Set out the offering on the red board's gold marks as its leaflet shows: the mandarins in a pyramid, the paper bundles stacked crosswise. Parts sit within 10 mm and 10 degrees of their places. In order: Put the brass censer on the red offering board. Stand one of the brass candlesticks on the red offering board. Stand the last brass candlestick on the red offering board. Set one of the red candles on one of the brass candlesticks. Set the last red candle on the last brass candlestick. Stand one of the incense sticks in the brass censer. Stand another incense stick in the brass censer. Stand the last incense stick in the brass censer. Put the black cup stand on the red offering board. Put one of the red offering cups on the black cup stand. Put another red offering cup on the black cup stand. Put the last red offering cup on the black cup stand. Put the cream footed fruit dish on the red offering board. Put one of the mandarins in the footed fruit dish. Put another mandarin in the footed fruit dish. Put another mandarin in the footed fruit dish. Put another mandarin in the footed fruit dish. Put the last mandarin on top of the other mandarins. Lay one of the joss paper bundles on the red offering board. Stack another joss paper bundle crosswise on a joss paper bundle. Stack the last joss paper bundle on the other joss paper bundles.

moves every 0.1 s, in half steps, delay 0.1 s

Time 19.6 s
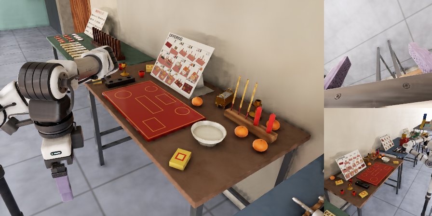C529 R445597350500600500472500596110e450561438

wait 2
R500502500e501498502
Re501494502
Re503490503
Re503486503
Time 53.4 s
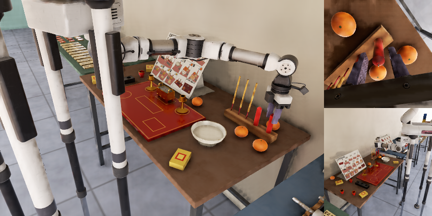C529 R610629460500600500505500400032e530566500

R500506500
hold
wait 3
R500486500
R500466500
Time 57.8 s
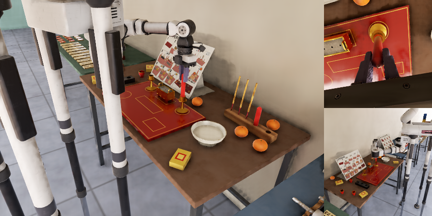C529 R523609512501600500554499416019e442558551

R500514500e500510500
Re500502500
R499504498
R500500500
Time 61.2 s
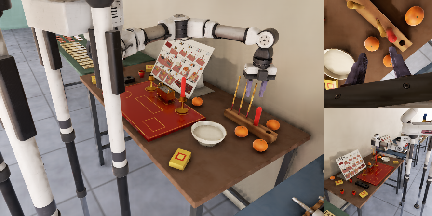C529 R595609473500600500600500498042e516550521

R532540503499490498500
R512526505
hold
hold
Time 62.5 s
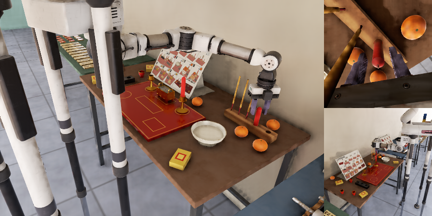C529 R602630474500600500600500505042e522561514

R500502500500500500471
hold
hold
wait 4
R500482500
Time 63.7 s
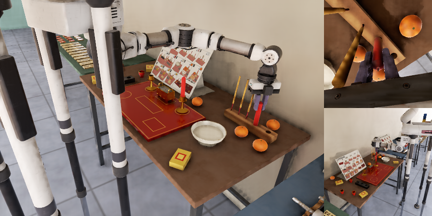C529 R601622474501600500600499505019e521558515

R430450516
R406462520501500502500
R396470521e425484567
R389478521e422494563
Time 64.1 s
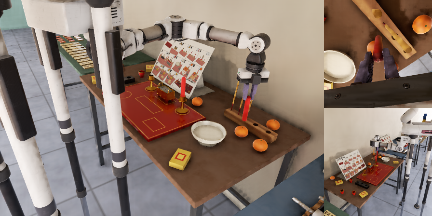C529 R586613477501600500600499505019e512552525

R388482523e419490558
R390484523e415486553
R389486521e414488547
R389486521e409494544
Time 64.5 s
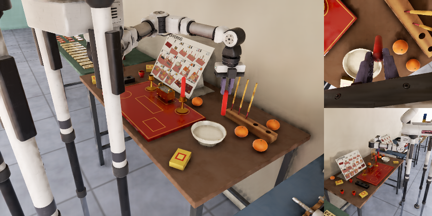C529 R563609482501600501600499504019e495549538

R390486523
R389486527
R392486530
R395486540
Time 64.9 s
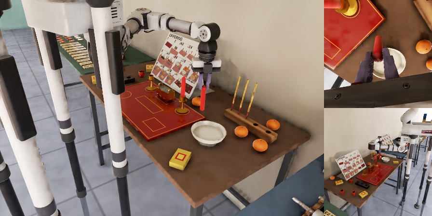C529 R540606488501600501600499504019e475548547

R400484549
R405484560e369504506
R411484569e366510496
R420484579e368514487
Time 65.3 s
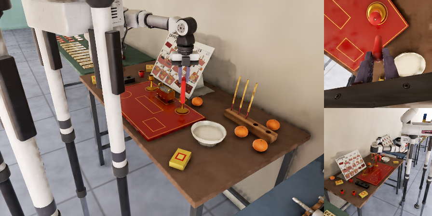C529 R519603499501600501600499504019e449547550

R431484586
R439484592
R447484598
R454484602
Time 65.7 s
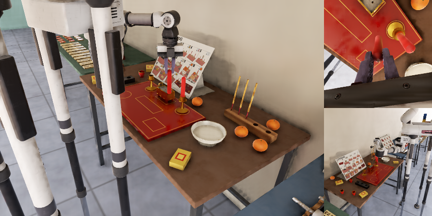C529 R505599517500600500600500504019e423549547

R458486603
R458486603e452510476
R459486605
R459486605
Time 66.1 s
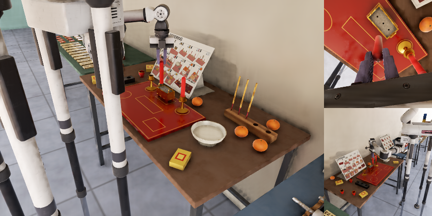C529 R497596539500600500600500504019e408551541

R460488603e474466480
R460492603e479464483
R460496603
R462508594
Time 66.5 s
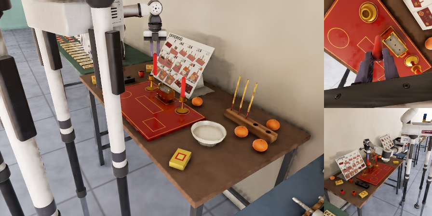C529 R488594561500600500600500504019e402547537

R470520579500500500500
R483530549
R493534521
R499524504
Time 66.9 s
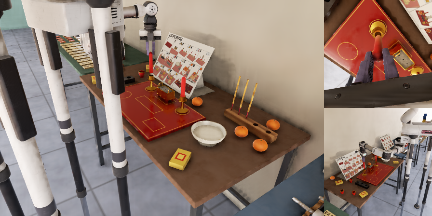C529 R483599575500600500600500504019e402549537

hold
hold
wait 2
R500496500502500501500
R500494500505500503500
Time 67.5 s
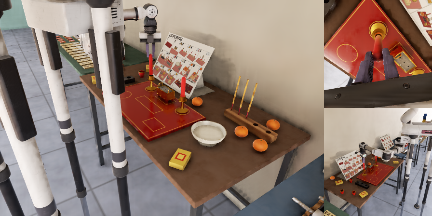C529 R483601575500600500600500504019e401551537

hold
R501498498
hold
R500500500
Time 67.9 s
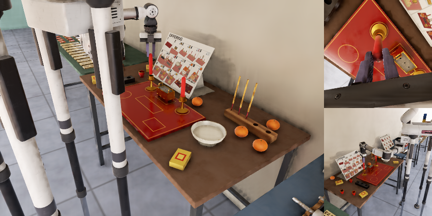C529 R483600575499600502600501505019e402550537

hold
R500506500
R501510498
R501512498
R500510500
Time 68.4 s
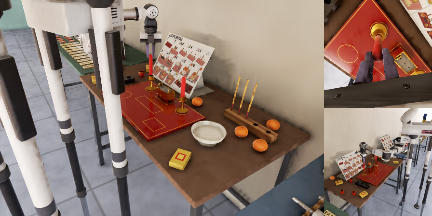C529 R483601575499600502600501504019e402550537

R500510500
R500514500
R500518500
R500522500
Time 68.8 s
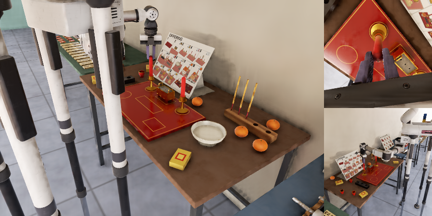C529 R483603575499600502600501504019e401551537

R500518500
R500514500
hold
hold
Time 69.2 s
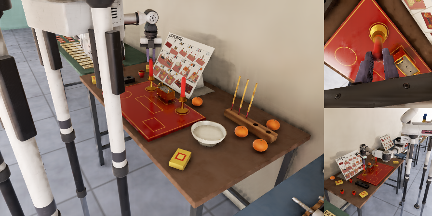C529 R483607575499600502600501504019e401553537

R500502500
hold
R500502500500500500517
hold
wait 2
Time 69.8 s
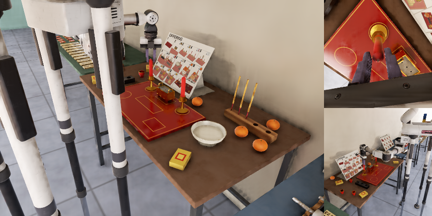C529 R483608575499600502600501505033e401553537

hold
hold
R500480500
R502460499
R510446491
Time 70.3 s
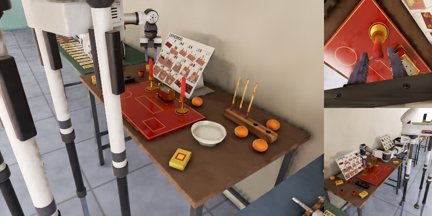C529 R483605575499600502600501505036e401553537

R524444481500500500490
R550452463
R572466446501500502500
R585478434e563484530
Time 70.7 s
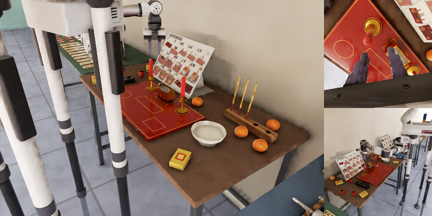C529 R490595569499600503600501505033e405546538

R589486431e569488530
R589492431498500501500e577490530
R589494433
R591496431
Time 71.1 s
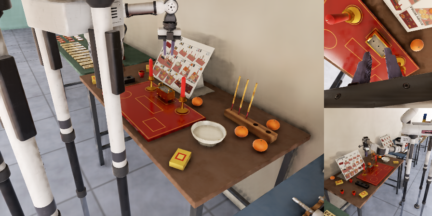C529 R509592555498600503600502505026e419543545

R591496431501500502500
R591496431
R591494431
R591494431498500501500
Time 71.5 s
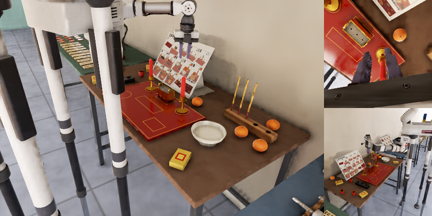C529 R528591540496600503600503505026e438539548

R589496431e602498500
R589496433
R591496431500500500500
R591494431
